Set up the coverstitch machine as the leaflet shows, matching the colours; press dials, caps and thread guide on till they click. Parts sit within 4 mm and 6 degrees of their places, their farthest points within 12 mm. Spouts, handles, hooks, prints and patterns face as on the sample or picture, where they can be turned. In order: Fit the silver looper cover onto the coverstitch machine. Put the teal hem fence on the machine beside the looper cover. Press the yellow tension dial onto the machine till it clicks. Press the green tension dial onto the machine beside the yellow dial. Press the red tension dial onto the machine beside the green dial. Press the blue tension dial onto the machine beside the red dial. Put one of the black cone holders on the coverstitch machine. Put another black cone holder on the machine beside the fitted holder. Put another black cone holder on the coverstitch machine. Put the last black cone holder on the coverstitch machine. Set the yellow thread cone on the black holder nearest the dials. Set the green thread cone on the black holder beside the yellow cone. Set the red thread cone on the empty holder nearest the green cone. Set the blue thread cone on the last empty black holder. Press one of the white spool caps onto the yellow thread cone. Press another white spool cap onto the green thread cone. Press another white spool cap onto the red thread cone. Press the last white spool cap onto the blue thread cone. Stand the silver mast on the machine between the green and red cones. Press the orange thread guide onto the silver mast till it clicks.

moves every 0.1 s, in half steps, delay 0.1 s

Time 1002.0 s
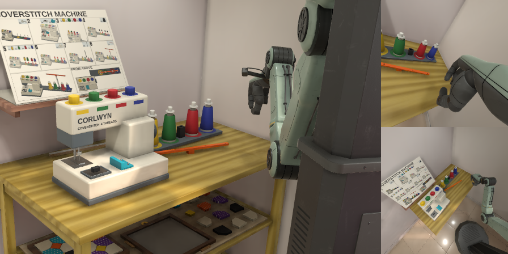C518 R565604616494599512497488599012t522535628i524579630m508553589r487549580e574608515

B480501471
R498502502 B487501483
R495502503 B495501493
R495502503 B505501499
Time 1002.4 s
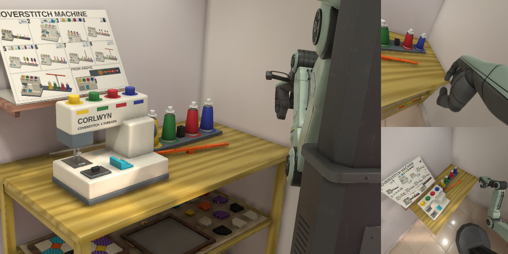C518 R583604607495599513506488599012t522535628i524579630m508553589r487549580e582608505

B517501501
B528501499
B538501497
B546500496
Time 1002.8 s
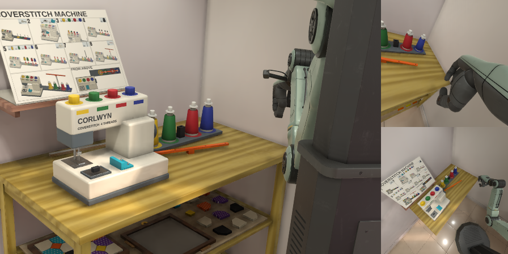C518 R581604613495599513506488599012t522535628i524579630m508553589r487549580e580608512

B552500497
B555500499
B554500499
B551500499
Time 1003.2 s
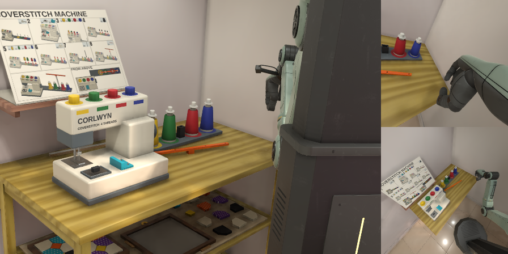C518 R578605636495599512506488599012t522535628i524579630m508553589r487549580e577608534

B546500500
B539500500
B529500499
B517500499
